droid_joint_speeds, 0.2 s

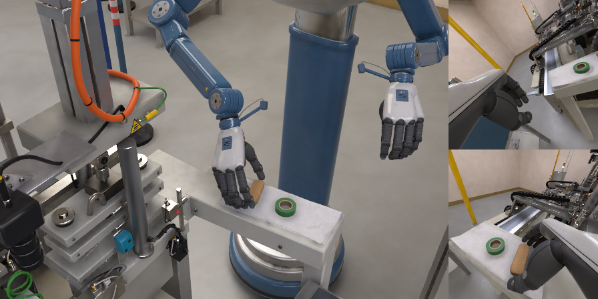R joints 53 12 -85 79 32 -38 73, 711 231 39, -13 45 -88, 95 30 1, 108, tips 21 2 177, 30 131 178, 5 131 178, -18 131 173, -39 133 153. L joints -32 21 25 139 10 -68 29, 451 514 154, 19 9 -98, -87 -45 -21, 24, tips 21 -43 177, 30 -89 178, 6 -89 178, -18 -90 173, -39 -92 155. Torso joints 880. Camera 1650 828 1087, -62 -47 -63, -60 80 -1

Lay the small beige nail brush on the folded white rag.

[0.01, 0.01, 0.01, 0.03, 0.01, -0.03, 0.00, 0.21, 0.000, 0.000, 0.000, 0.000, 0.000, 0.000, 0.000, 0.000, 0.000, 0.000, 0.000, 0.000, 0.000, 0.000, 0.000, 0.00, 0.00, 0.00, 0.00, 0.00, 0.00, 0.00, 0.82, 0.000, 0.000, 0.000, 0.000, 0.000, 0.000, 0.000, 0.000, 0.000, 0.000, 0.000, 0.000, 0.000, 0.000, 0.000, 0.000]
